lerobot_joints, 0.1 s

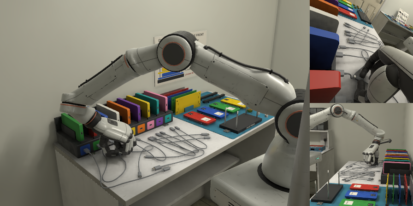R joints -37 58 65 -60 109 123, 602 256 -3, 9 -10 -99, -37 -93 6, 0, tips 24 51 154, 26 79 156, 9 62 95, -14 58 84, -30 58 76. Torso joints 518. Base. Camera -317 684 572, 79 -51 -34, -55 -84 -2
{"j1.pos": -36.8, "j2.pos": 58.2, "j3.pos": 65.4, "j4.pos": -59.6, "j5.pos": 109.4, "j6.pos": 123.2, "grip.pos": 0, "thumb_x.pos": 23.8, "thumb_y.pos": 51.1, "thumb_z.pos": 153.5, "index_x.pos": 26.4, "index_y.pos": 79.2, "index_z.pos": 156.2, "middle_x.pos": 9.1, "middle_y.pos": 62.0, "middle_z.pos": 94.7, "ring_x.pos": -13.9, "ring_y.pos": 58.2, "ring_z.pos": 84.2, "little_x.pos": -30.4, "little_y.pos": 57.6, "little_z.pos": 76.5, "t1.pos": 518.3, "forward.pos": 0.0, "left.pos": 0.0, "turn_left.pos": 0.0}

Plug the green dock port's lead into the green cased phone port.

{"j1.pos": -37.2, "j2.pos": 56.9, "j3.pos": 65.5, "j4.pos": -61.4, "j5.pos": 111.2, "j6.pos": 120.8, "grip.pos": 0, "thumb_x.pos": 24.7, "thumb_y.pos": 57.1, "thumb_z.pos": 151.5, "index_x.pos": 27.1, "index_y.pos": 74.5, "index_z.pos": 154.1, "middle_x.pos": 9.1, "middle_y.pos": 62.0, "middle_z.pos": 90.7, "ring_x.pos": -13.9, "ring_y.pos": 59.2, "ring_z.pos": 80.2, "little_x.pos": -30.4, "little_y.pos": 58.6, "little_z.pos": 73.5, "t1.pos": 518.4, "forward.pos": -0.1, "left.pos": 0.0, "turn_left.pos": 0.0}
